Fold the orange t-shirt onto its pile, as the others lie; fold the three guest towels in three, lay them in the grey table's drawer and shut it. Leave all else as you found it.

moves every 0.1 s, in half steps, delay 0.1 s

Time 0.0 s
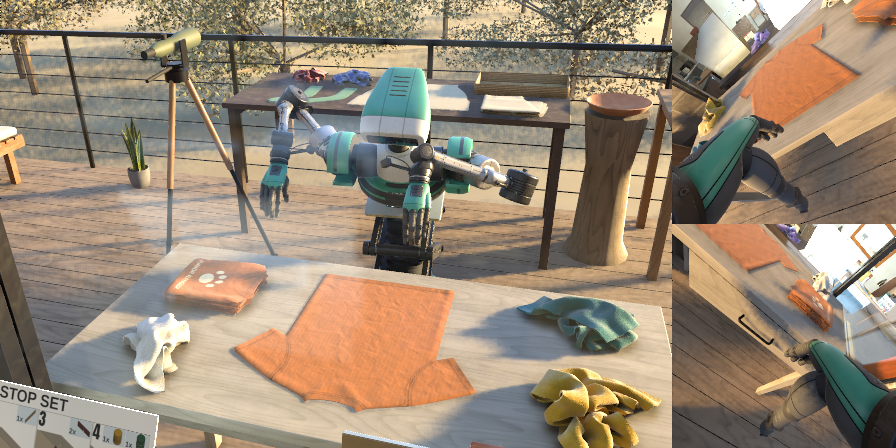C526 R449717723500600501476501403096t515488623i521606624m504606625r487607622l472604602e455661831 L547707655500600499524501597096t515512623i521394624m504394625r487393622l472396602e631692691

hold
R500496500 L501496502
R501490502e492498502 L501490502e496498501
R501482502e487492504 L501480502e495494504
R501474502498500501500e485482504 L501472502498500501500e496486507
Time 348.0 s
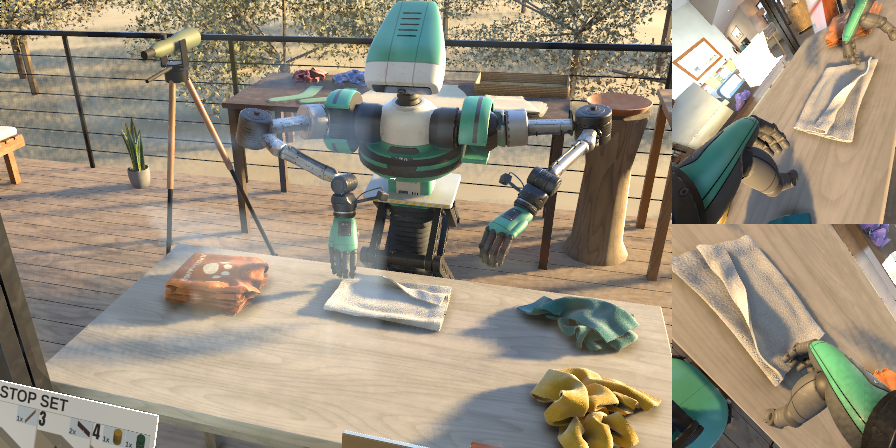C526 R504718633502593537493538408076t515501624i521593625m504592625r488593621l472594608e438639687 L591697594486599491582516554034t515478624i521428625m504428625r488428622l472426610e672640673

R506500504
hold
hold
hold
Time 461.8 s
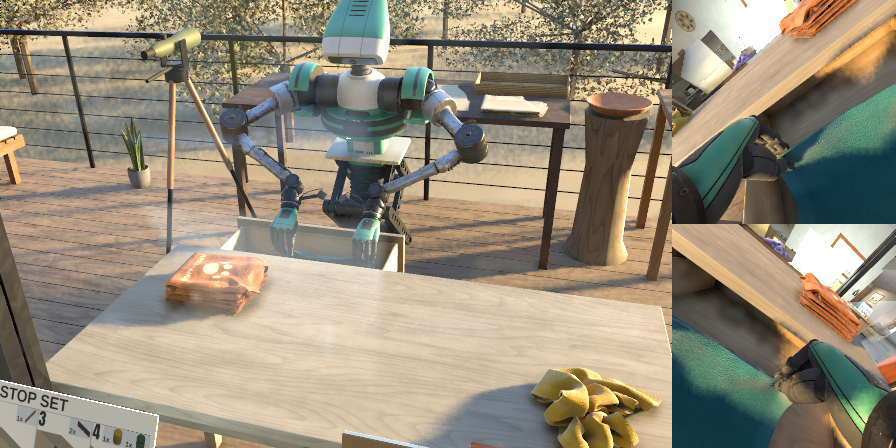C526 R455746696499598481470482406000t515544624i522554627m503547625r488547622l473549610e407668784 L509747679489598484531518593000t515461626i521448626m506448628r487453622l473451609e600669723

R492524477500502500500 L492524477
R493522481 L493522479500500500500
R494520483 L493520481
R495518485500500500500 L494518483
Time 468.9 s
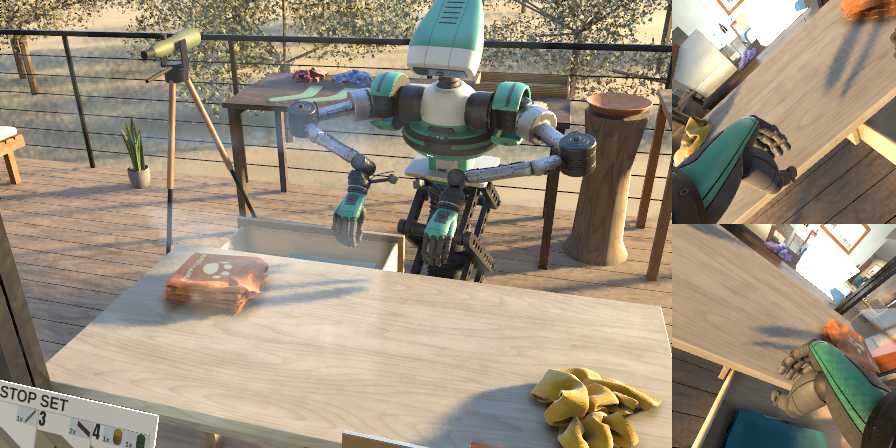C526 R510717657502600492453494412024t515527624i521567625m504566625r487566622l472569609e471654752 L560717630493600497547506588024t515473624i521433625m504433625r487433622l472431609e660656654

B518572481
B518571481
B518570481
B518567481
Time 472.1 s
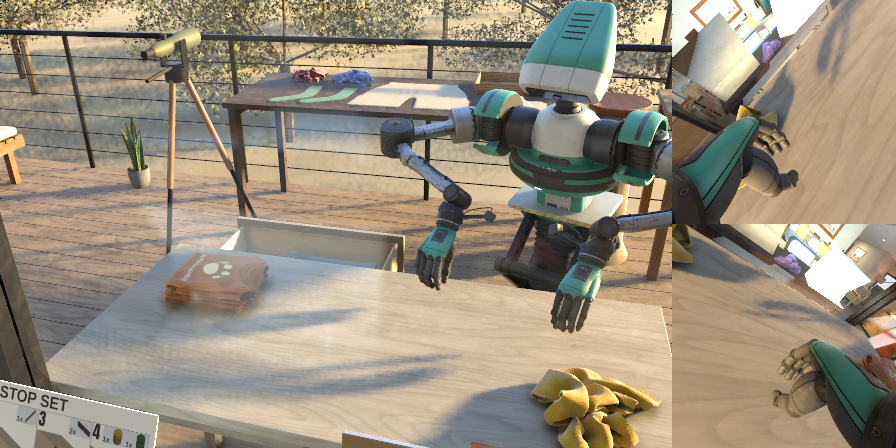C526 R560717599501600492438494422024t515527624i521567625m504566625r487566622l472569609e540654700 L625712545493600494565509575036t515479624i521428625m504428625r487427622l473425609e730652576

L556496436497504500500
L555500434496504501500
L555504432
L554508433497502500500
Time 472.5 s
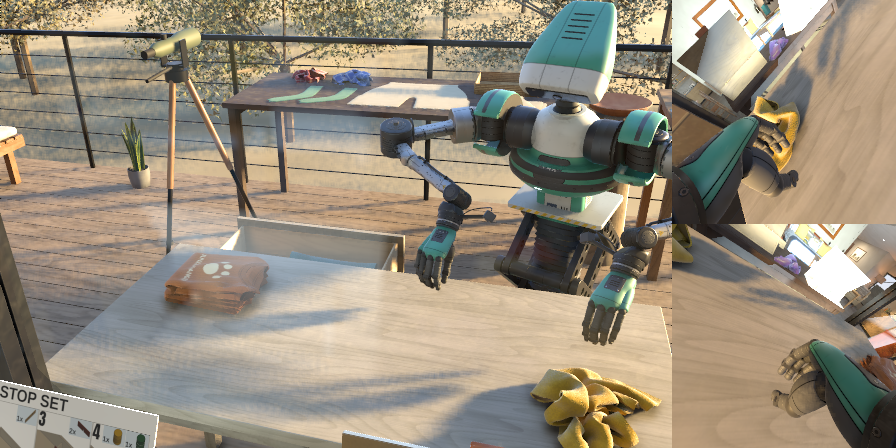C526 R560717599501600492438494422024t515527624i521567625m504566625r487566622l472569609e540654700 L637711531492599492567511573036t515479624i521428625m504428625r487427622l473425609e738651580

L549512434498502501500e511494507
L545514435497502503500e505494503
L540514439
L534516447498502501500
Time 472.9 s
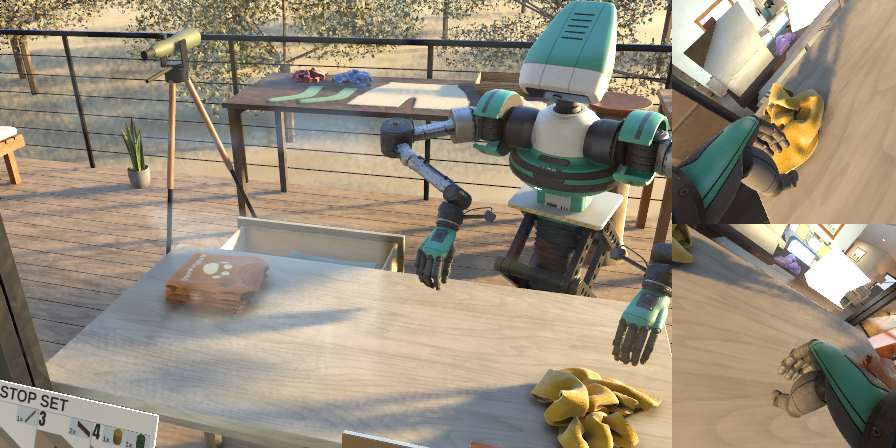C526 R560717599501600492438494422024t515527624i521567625m504566625r487566622l472569609e540654700 L647714517491599491568513572036t515479624i521428625m504428625r487427622l473425609e739651581

L527516454
L521512462
L516508472498500501500
L510506481
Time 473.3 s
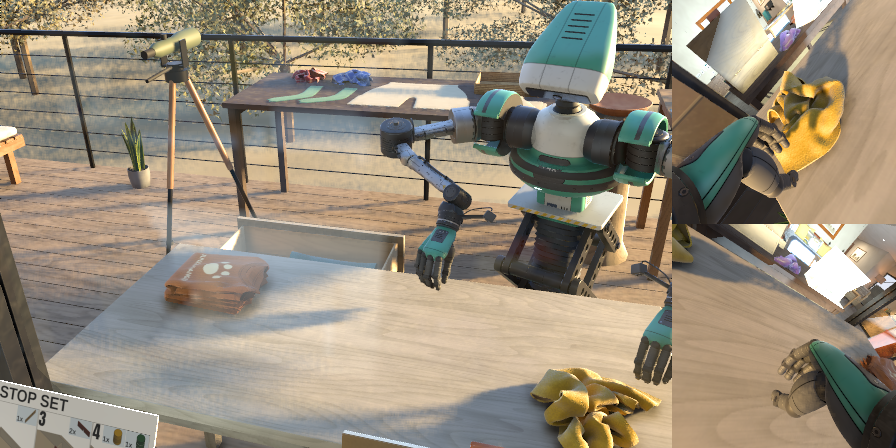C526 R560717599501600492438494422024t515527624i521567625m504566625r487566622l472569609e540654700 L652717508491599491569513572036t515479624i521428625m504428625r487427622l473425609e738651581

L508504491
hold
hold
hold
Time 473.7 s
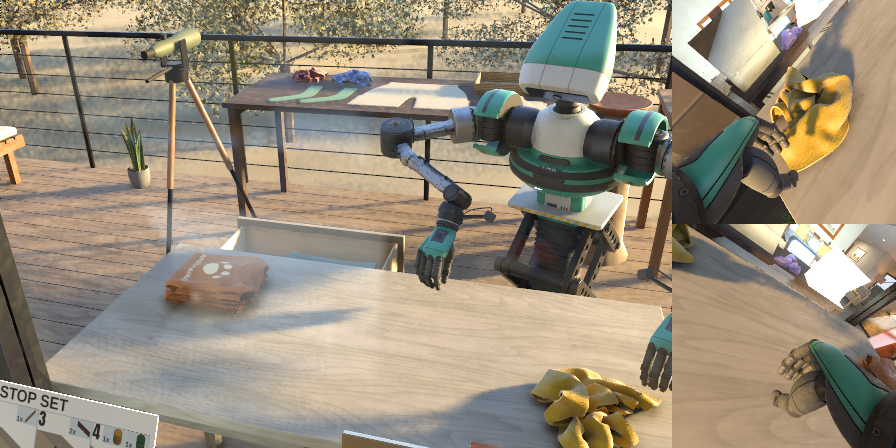C526 R560717599501600492438494422024t515527624i521567625m504566625r487566622l472569609e540654700 L654718506490599490569514571036t515479624i521428625m504428625r487427622l473425609e738652580

L497504497500502500500
L493510495501504502500
L491518492503504503500
L491524492503504503500
L494526492503504503500
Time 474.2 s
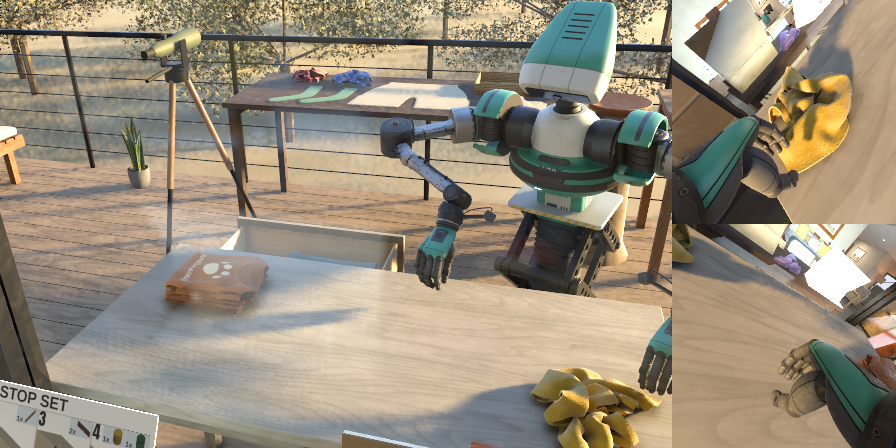C526 R560717599501600492438494422024t515527624i521567625m504566625r487566622l472569609e540654700 L652721504488599492570514570036t515479624i521428625m504428625r487427622l473425609e735653579

L495526494503504503500
L497524497
L499522498
L498516501
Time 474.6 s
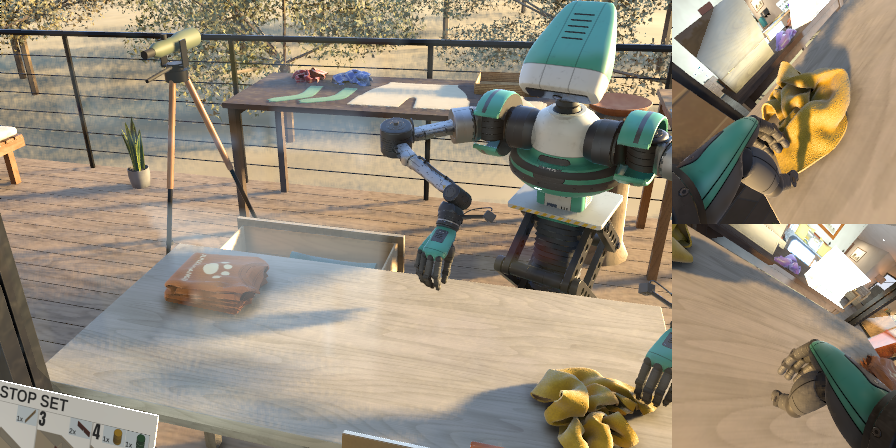C526 R560717599501600492438494422024t515527624i521567625m504566625r487566622l472569609e540654700 L651726503487599494571514569036t515479624i521427625m504428625r487427622l473425609e733655578

L498512501
L501510502502500499500
hold
hold
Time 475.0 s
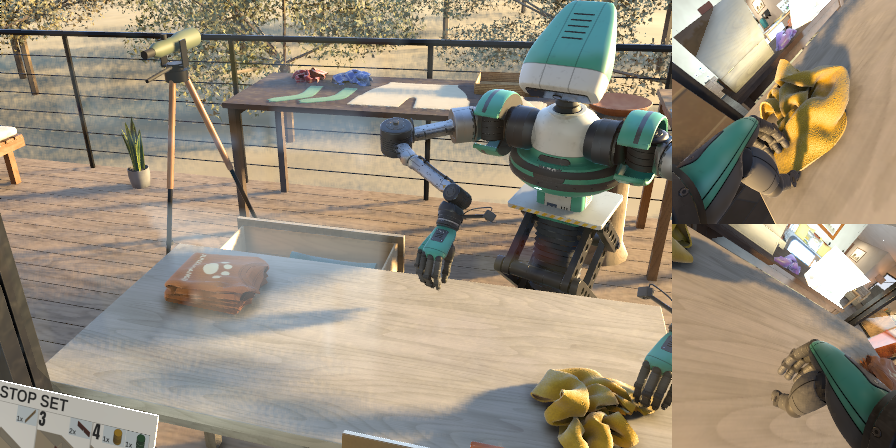C526 R560716599501600492438494422024t515527624i521567625m504566625r487566622l472569609e540654700 L651727503486599493571515569036t515479624i521427625m504428625r487427622l473425609e732655577

Lt500498500i500503500m500502500r500503500l500503500
L500510500506500495500t500496500i500505500m500505500r500505500l500505500
L499512498508502491500r500505500l500505500
L500510500510502490500t500497500i500505500m500505500r500505500l500505500
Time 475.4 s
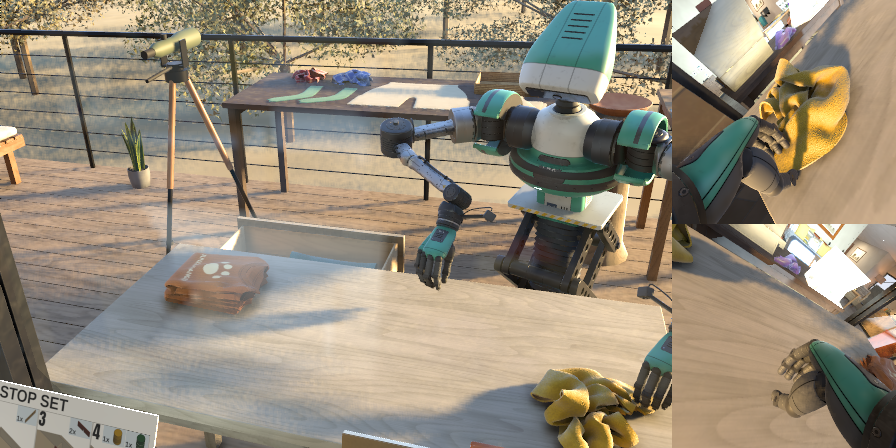C526 R560716599501600492438494422024t515527624i521567625m504566625r487566622l472569609e540654700 L651727503487599495571513569031t515476624i521429625m504430625r487431622l473429609e732655577

L501510502511500488500t500497500i500505500m500505500r500505500l500505500
L501510502508500491500t500497500i500505500m500505500r500505500l500505500
Lt500497500i500506500m500505500r500505500l500505500
L503510503t500497500i500506500m500505500r500505500l500505500
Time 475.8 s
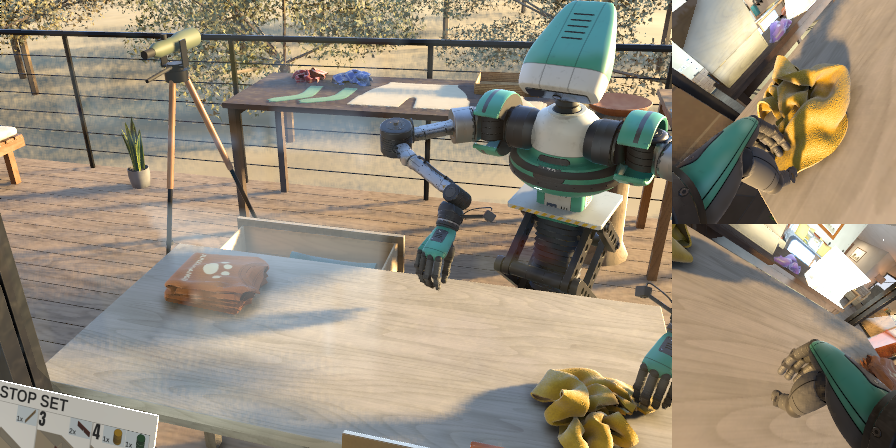C526 R560717599501600492438494422024t515527624i521567625m504566625r487566622l472569609e540654700 L650726503492600499572507569024t516473624i521433626m504435625r487437622l473435609e729655576

L504510502t499497500i500506500m500505500r500505500l500505500
L504510502t499496500i500507499m500505500r500505500l500505500
L504510502t500496500i500507499m500505500r500505500l500505500
Lt500496500i500507499m500505500r500506500l500505500
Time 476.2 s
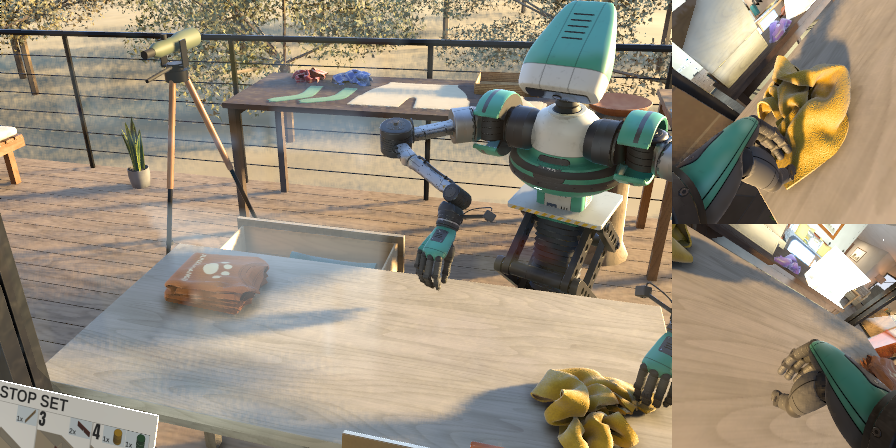C526 R560717599501600492438494422024t515527624i521567625m504566625r487566622l472569609e540654700 L650726503492600499572506569013t515469624i521440625m504442625r487444622l473442609e729655576

L503508500t500496500i500505500m500505500r500506500l500505500
Lt500496500i500505500m500505500r500506500l500505500
Lt500496500i500505500m500505500r500505500l500506500
Lt500496500i500506499m500505500
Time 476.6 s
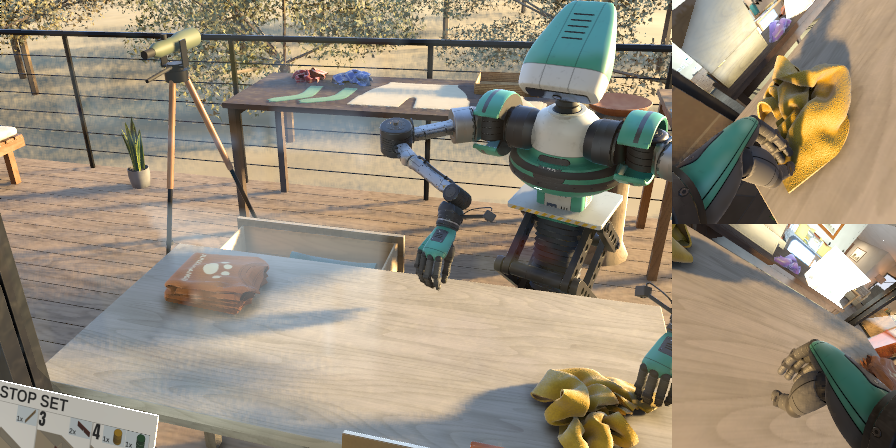C526 R560717599501600492438494422024t515527624i521567625m504566625r487566622l472569609e540654700 L650726502492600499572506569003t515464624i521444626m504448625r487451622l472448610e729655575

Lt500495500i500507499m500505500
L503508503t500495500m500504500
Lt500495500i499505499
Lt500495500i499505499
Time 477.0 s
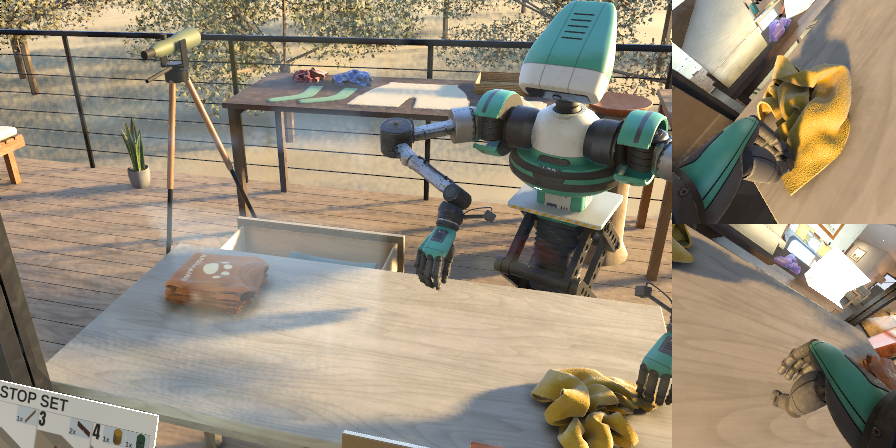C526 R560717599501600492438494422024t515527624i521567625m504566625r487566622l472569609e540654700 L650726502492600500572506569000t515460625i521449626m504452625r487453622l473451609e729655575

Lt500494500
L504508502t500494500
Lt501490496i500505498m500503499
Lt504473489i498514494m501507497
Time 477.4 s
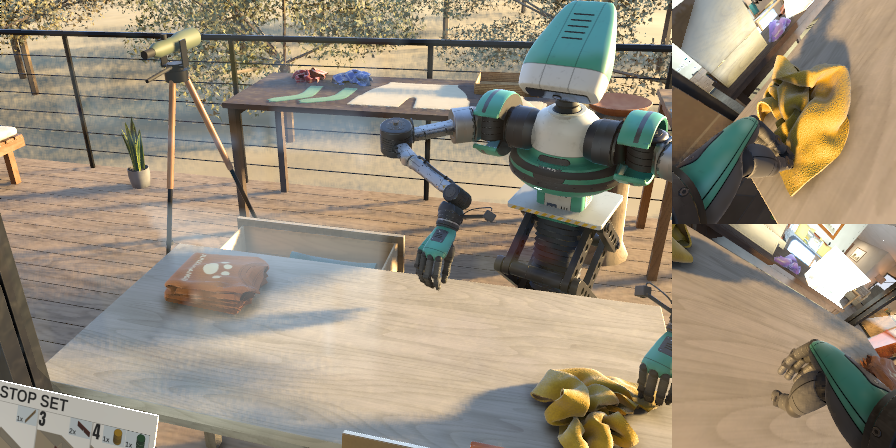C526 R560717599501600492438494422024t515527624i521567625m504566625r487566622l472569609e540654700 L650726503493600500572506569000t514459626i521451625m504453625r487453622l473451609e728655575

Lt506460479i497521489m501510494
Lt507458476i495521488m502511493
Li494519490
Lt506464478i495520489
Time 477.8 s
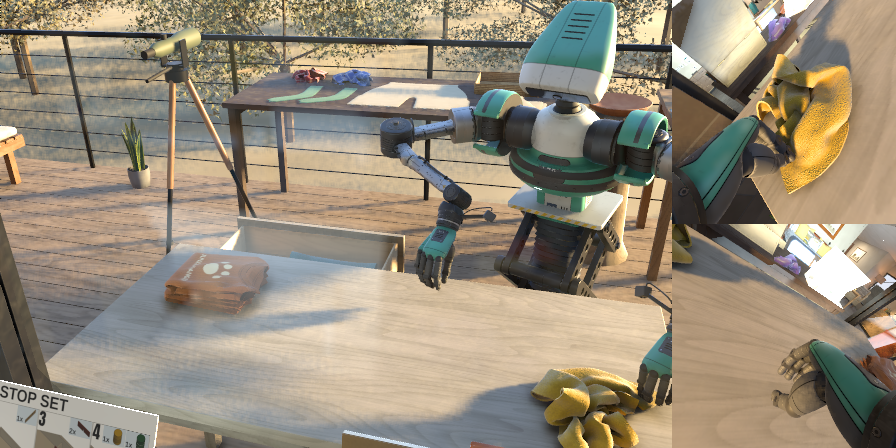C526 R560716599501600492438494422024t515527624i521567625m504566625r487566622l472569609e540654700 L650726503493600500572505569000t513450623i522453624m503453625r487453622l473451609e729655575

Lt507465479i496521489
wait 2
L503502500500500500500t507469482i497519490m503510495r500499500l500499500
L504496502498500501500t505486493i499504498m502500498r500492501l498492501
L504490502497498503500t503513501i500487501m500487500r499484501l498486501
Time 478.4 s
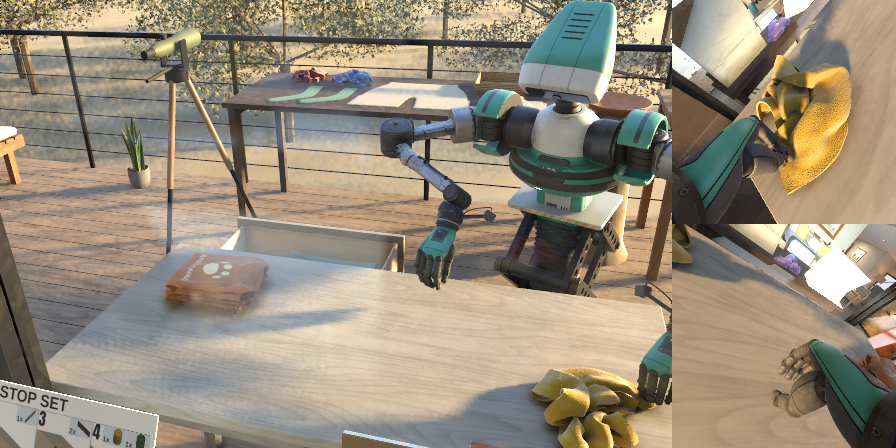C526 R560717599501600492438494422024t515527624i521567625m504566625r487566622l472569609e540654700 L650726503492600500573506569000t513449623i521453625m502453625r487452622l473450609e729655575

L505486503495498504500t503523502i501481501m501480500r499479501l500482500
L507488505495500507500i500481501m500486501r501487499
L505490506494500508500t502522503i500484501m501488501r501492499
L506494508492500509500i499494500r501497499l501495499
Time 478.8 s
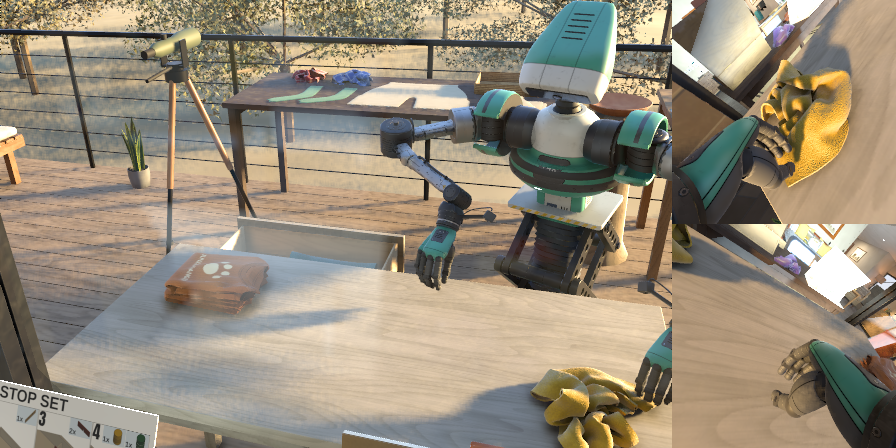C526 R560717599501600492438494422024t515527624i521567625m504566625r487566622l472569609e540654700 L651724504489599496572511569019t515469624i522434626m503435625r487432622l472432610e732654577

L508494506492500509500
L509496508492500509500
L508498509491500508500
L510498510492500506500
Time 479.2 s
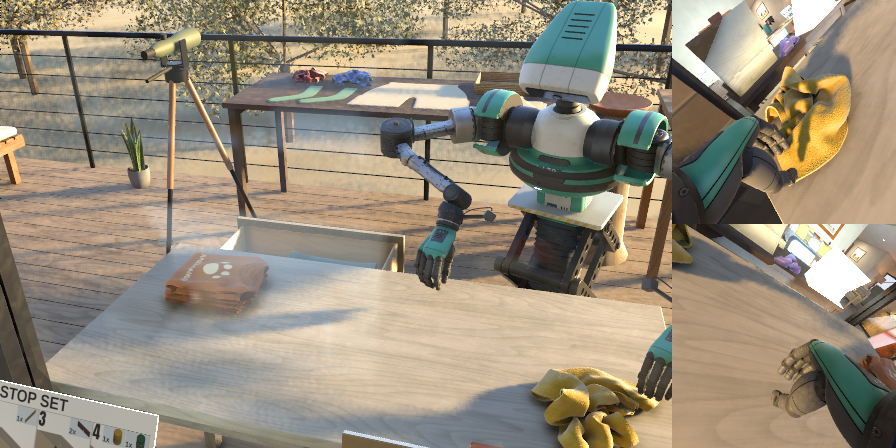C526 R560717599501600492438494422024t515527624i521567625m504566625r487566622l472569609e540654700 L653723505482598489571521568029t515475625i521431626m504431625r488430622l473428609e737654580

L510498510494500508500
L512498511494500508500
L509500511494500508500
L508500506
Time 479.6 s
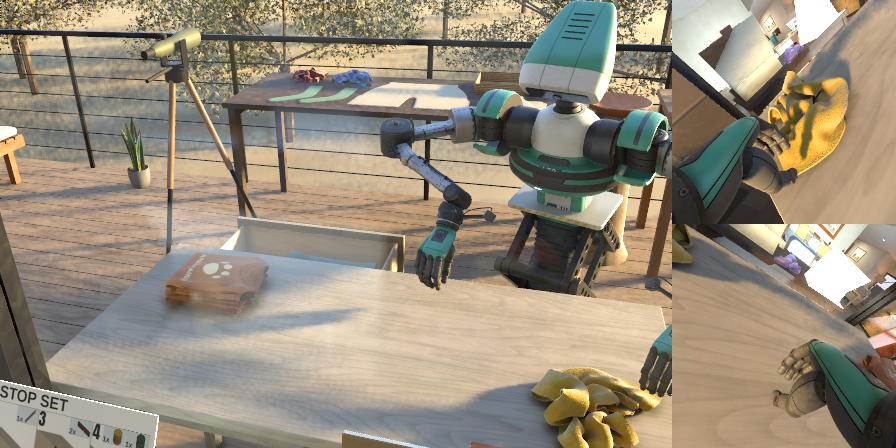C526 R560717599501600492438494422024t515527624i521567625m504566625r487566622l472569609e540654700 L655722507476596484569528567029t515475625i521431626m504431625r488430622l473428609e741653583

L505500506498500504500
hold
L501500502
hold
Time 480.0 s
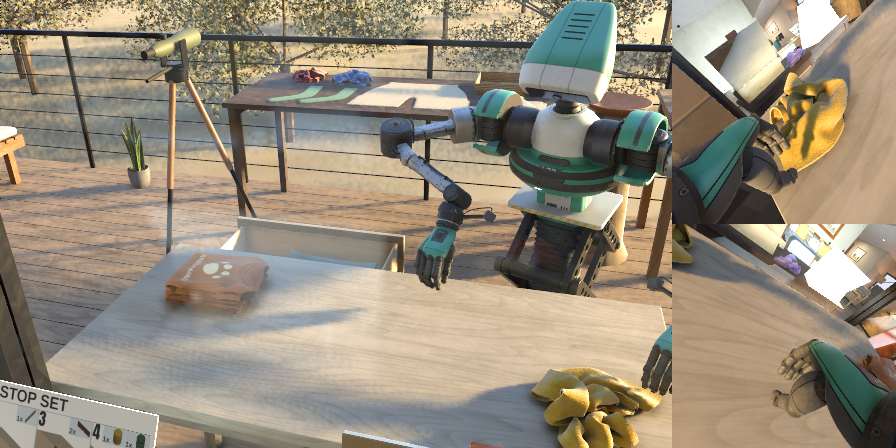C526 R560717599501600492438494422024t515527624i521567625m504566625r487566622l472569609e540654700 L655722508475595483569530566029t515475625i521431626m504431625r488430622l473428609e742653584

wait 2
L498500501
L497500500500500497500
L496500501502500496500
L496500501503500497500
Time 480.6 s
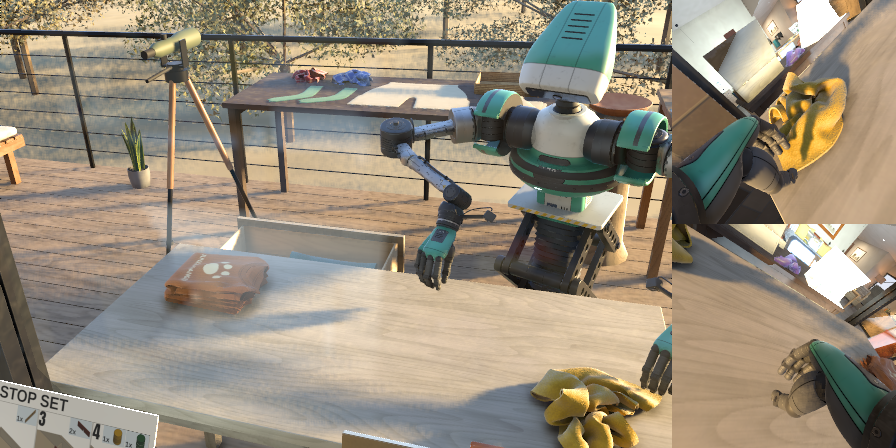C526 R560717599501600492438494422024t515527624i521567625m504566625r487566622l472569609e540654700 L655723508476596484569528566029t515475625i521431626m504431625r488430622l473428609e742653583

L496502501505500496500
L497504500505500496500
L494504499503500495500
L496506501503500495500
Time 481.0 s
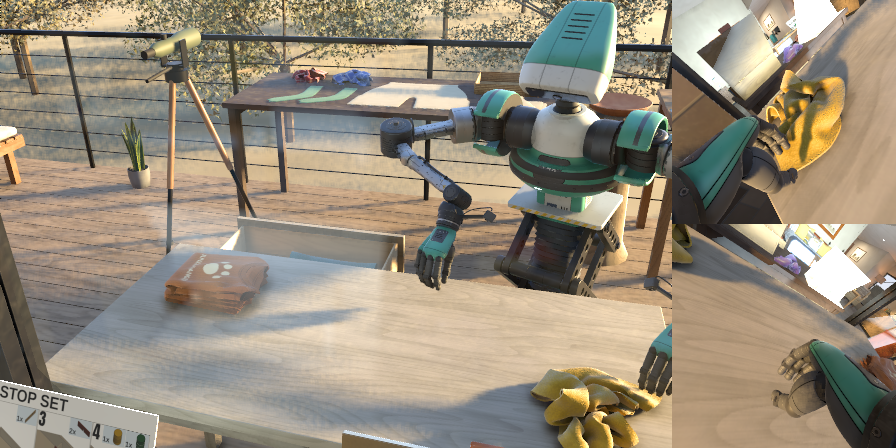C526 R560717599501600492438494422024t515527624i521567625m504566625r487566622l472569609e540654700 L654723508478597487570525567029t515475625i521431626m504431625r488430622l473428609e741653583

L496506501505500496500
L497506500505500496500
L497506500503500495500
L497506500503500495500
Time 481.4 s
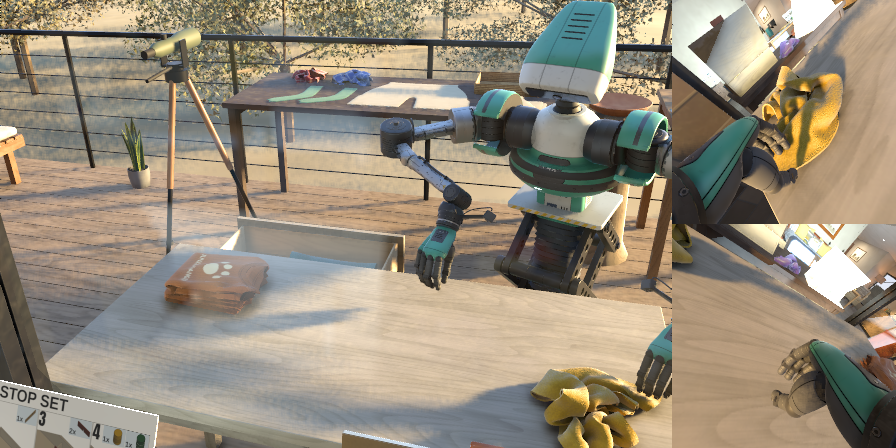C526 R560717599501600492438494422024t515527624i521567625m504566625r487566622l472569609e540654700 L653725508482598490571520568029t515475625i521431626m504431625r488430622l473428609e739654581

L498506501
L500508500502500499500
L500510500502500499500
L500510500
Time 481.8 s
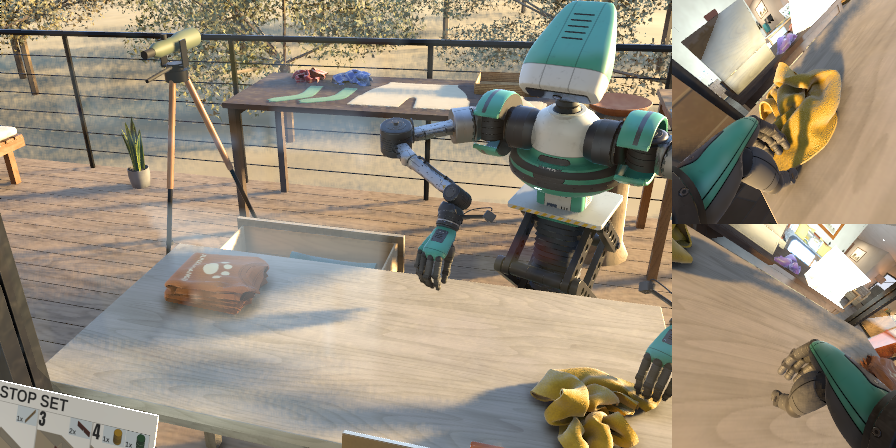C526 R560717599501600492438494422024t515527624i521567625m504566625r487566622l472569609e540654700 L653727508484598491571518568029t515475625i521430626m504431625r488430622l473428609e737654580

L500512500
L500500500
hold
hold
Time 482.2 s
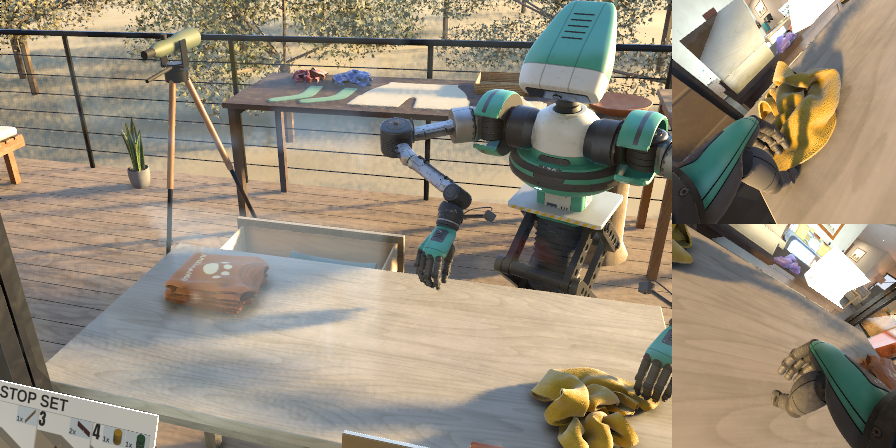C526 R560717599501600492438494422024t515527624i521567625m504566625r487566622l472569609e540654700 L653727508484598492571517568029t515475625i521431626m504431625r488430622l473428609e737654580

hold
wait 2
Lt500493500i500506500m500505500r500505500l500505500
L497504500497500503500
L497506500497500505500t500494500i500506500m500505500r500505500l500505500
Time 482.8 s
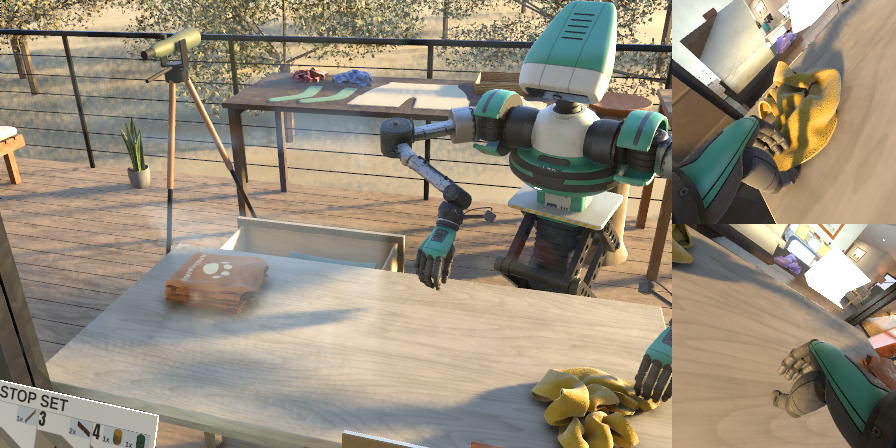C526 R560717599501600492438494422024t515527624i521567625m504566625r487566622l472569609e540654700 L653727508484598491571518568027t515474625i521431626m504432625r488431622l473429609e737654580

L497506500497500505500t500495500i500506500m500505500r500505500l500504500
L499506498495500504500t500495500i500506500m500505500r500505500l500504500
L499506498495500504500t500495500i500507500m500506500r500505500l500504500
L500506500497498505500t500495500i500508500m500506500r500505500l500504500
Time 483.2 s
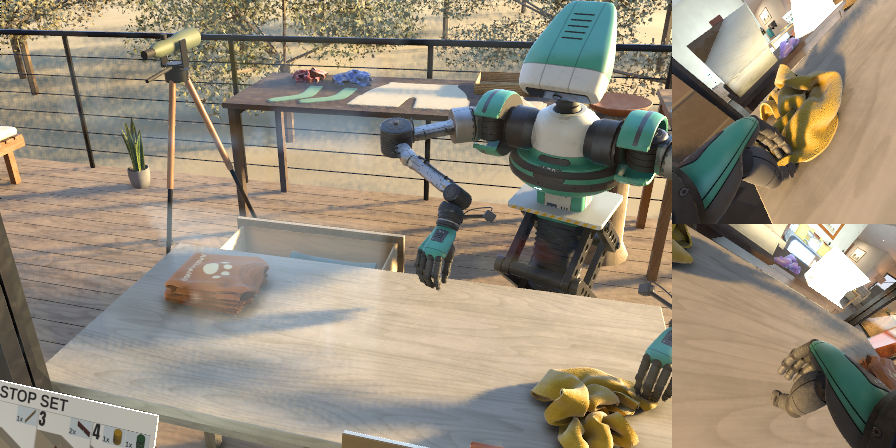C526 R560716599501600492438494422024t515527624i521567625m504566625r487566622l472569609e540654700 L652727507480597488570522568013t515467625i521438626m504439626r488438622l473435609e738655581

L500506500497498505500t500495500i500508499m500506500r500505500l500504500
L500508500497500503500t500494499i500509498m500506499r500506500l500504500
Lt500492499i500504499m500507499r500506500l500504500
L503506500t500494499m500507499r500506500l500504500
